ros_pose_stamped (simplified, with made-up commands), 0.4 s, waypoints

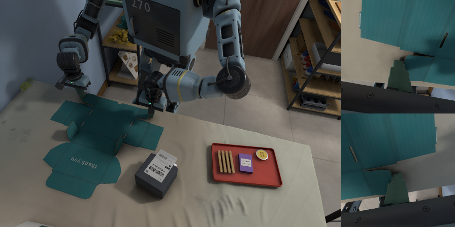R 379 -207 24, -1 6 -100, 24 -97 -6, 0. L 294 134 23, 1 -6 -100, 23 -97 6, 0. Base. Camera 866 504 863, -58 -28 -77, -50 86 7
right_pose: {position: {x: 0.3787, y: -0.2074, z: 0.0240}, orientation: {x: -0.992, y: -0.123, z: 0.002, w: 0.029}}
right_gripper: {position: 0.0000}
left_pose: {position: {x: 0.2943, y: 0.1336, z: 0.0229}, orientation: {x: 0.993, y: 0.118, z: 0.002, w: 0.032}}
left_gripper: {position: 0.0000}
base: {forward: 0.0000, left: 0.0000, turn_left: 0.000}

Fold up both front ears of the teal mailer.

right_pose: {position: {x: 0.3663, y: -0.1604, z: 0.0486}, orientation: {x: -0.982, y: -0.126, z: 0.015, w: 0.142}}
left_pose: {position: {x: 0.3052, y: 0.0872, z: 0.0493}, orientation: {x: 0.982, y: 0.114, z: 0.017, w: 0.147}}
base: {forward: 0.0001, left: 0.0000, turn_left: 0.000}
